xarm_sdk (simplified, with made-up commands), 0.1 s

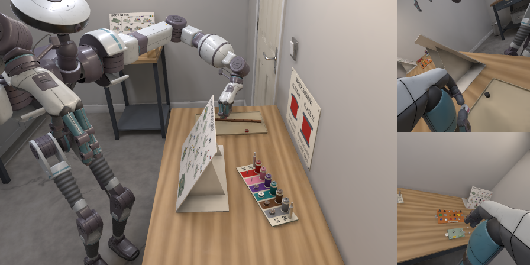R 637 -291 1269, 0 0 -100, 100 0 0, 119, tips 21 -14 152, 30 130 154, 6 130 155. L 453 549 885, 1 -6 -100, -25 97 -5, 3, tips 24 -41 133, 27 -74 135, 9 -55 83. Base. Camera 1231 -547 1643, -56 64 -53, 77 64 -4
right.set_servo_cartesian([636.6, -291.3, 1269.4, 179.9, -0.2, 90.0])
right.set_gripper_position(850)
right.move_thumb(21.3, -13.6, 151.9)
right.move_index(30.0, 129.6, 153.6)
right.move_middle(5.7, 130.3, 154.5)
left.set_servo_cartesian([453.0, 549.0, 884.7, -176.9, -0.4, -165.3])
left.set_gripper_position(20)
left.move_thumb(24.1, -41.1, 132.7)
left.move_index(26.7, -73.9, 135.2)
left.move_middle(8.6, -54.5, 83.5)
base.move(0.0, 0.0, 0.0)

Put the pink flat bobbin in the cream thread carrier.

right.set_servo_cartesian([636.6, -291.6, 1269.4, 179.9, -0.3, 90.0])
right.move_index(30.0, 129.5, 153.6)
right.move_middle(5.7, 130.2, 154.5)
left.set_servo_cartesian([497.7, 528.6, 890.7, -176.9, 0.0, -161.3])
left.set_gripper_position(0)
left.move_thumb(24.3, -43.7, 131.6)
left.move_index(27.6, -71.8, 134.4)
left.move_middle(8.6, -54.5, 83.3)
base.move(0.2, 0.0, 0.0)
